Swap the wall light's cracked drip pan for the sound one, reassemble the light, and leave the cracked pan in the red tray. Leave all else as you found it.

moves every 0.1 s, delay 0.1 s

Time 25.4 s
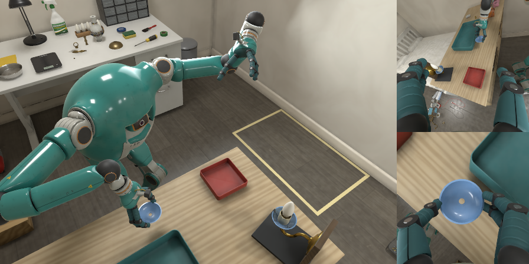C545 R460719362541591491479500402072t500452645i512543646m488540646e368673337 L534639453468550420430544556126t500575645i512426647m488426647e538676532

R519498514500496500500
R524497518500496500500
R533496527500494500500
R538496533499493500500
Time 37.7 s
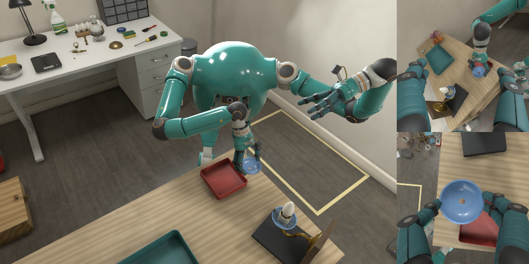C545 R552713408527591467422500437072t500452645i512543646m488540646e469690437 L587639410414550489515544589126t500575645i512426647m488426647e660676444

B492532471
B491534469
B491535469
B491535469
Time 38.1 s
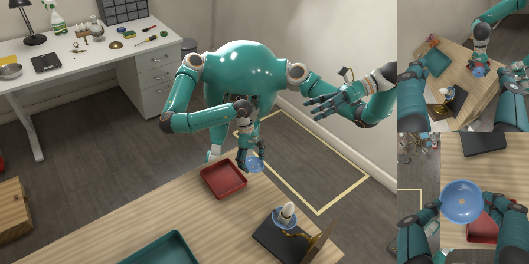C545 R555713411524591465417500444072t500452645i512543646m488540646e476690447 L591639409413550497523544587126t500575645i512426647m488426647e666676437

B491534469
B492531471
B493528474
B494525477
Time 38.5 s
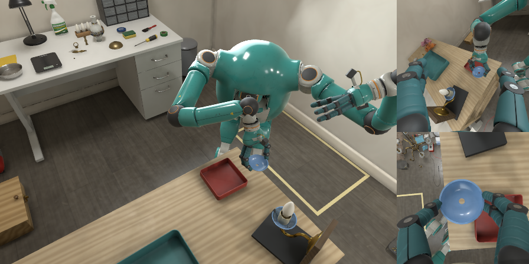C545 R559713413520591463412500452072t500452645i512543646m488540646e483690456 L595639408413550505530544584126t500575645i512426647m488426647e672676428

B494521481
B496515486
B497509492
B499504496
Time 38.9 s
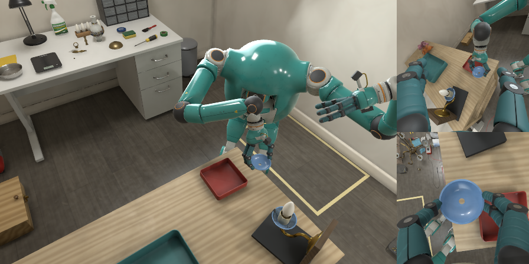C545 R562713414518591462410500457072t500452645i512543646m488540646e487690460 L597639407414550510535544583126t500575645i512426647m488426647e674676424

B501503497
B504507493
B506513487
B508519482
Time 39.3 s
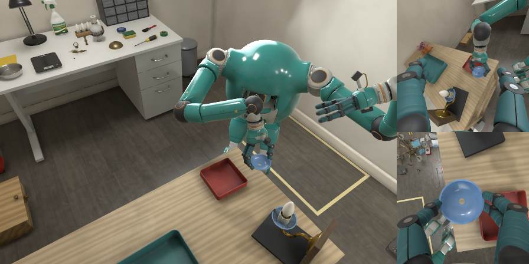C545 R561713413518591461409500458072t500452645i512543646m488540646e488690460 L596639405414550511536544582126t500575645i512426647m488426647e674676420

B510524478
B512528474
B514531471
B515533468
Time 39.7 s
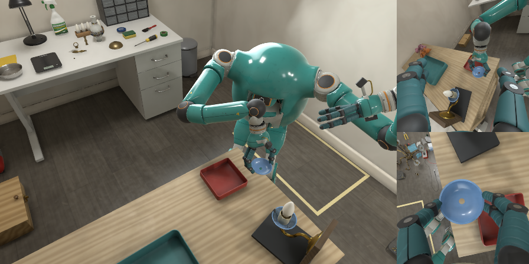C545 R561713406515591460406500465072t500452645i512543646m488540646e492690459 L596639396415550517542544579126t500575645i512426647m488426647e675676404

B515535467
B515535467
B515534467
B515532468
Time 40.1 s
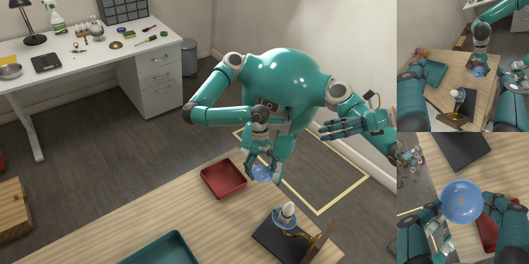C545 R561713398511591459403500475072t500452645i512543646m488540646e497690457 L594639384417550526550544574126t500575645i512426647m488426647e673676384

B514531471
B512528474
B511524477
B509519481
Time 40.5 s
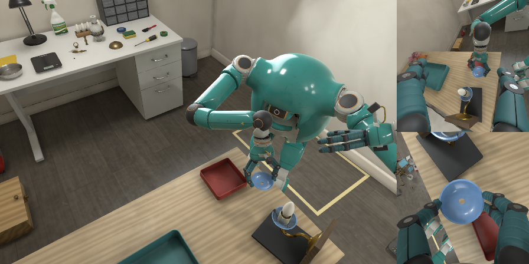C545 R559713390507591458401500483072t500452645i512543646m488540646e501690456 L591640374420550533556544570126t500575645i512426647m488426647e670676368

B506514486
B503509492
B501503497
hold
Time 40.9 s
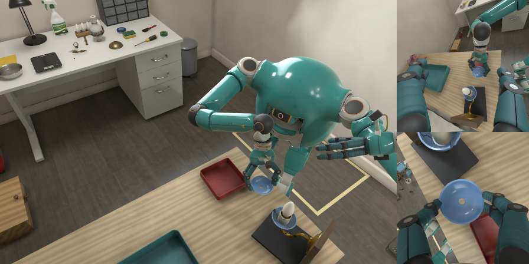C545 R559713387506591458401500487072t500452645i512543646m488540646e502690455 L590639369421550536559544568126t500575645i512426647m488426647e669676362

hold
hold
hold
R501509499 L497508497499498494500t500496500i500504500m500504500
